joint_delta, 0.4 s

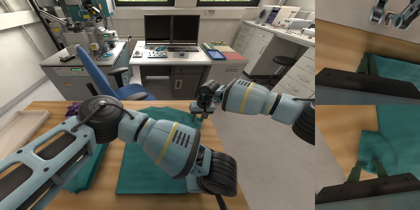R joints 109 34 -98 78 -94 77 -134, 585 -224 14, 0 -1 -100, 1 100 -1, 38. L joints 108 -15 -105 99 80 -79 116, 269 -143 15, 0 0 -100, 0 100 0, 4. Torso joints 408. Base. Head 0 45. Camera 194 0 517, 71 0 -70, 0 -100 0

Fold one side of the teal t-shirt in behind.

R498493500498498498505491 L499500498499500500499497 B500500500
